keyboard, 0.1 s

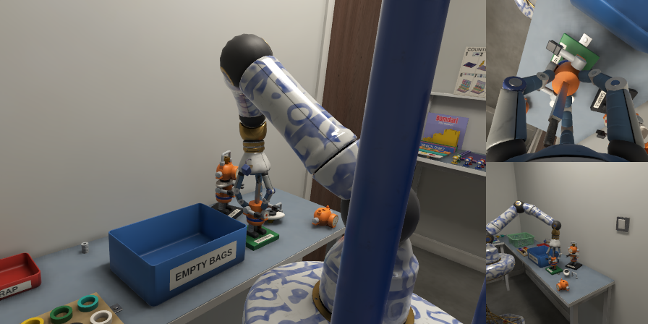R 62 393 938, 11 99 -10, -70 14 70, 42, tips 0 -30 146, 24 14 146, -25 14 146. Base. Camera 1305, 2 28 96, 100 -6 0

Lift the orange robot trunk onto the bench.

> r4 x15
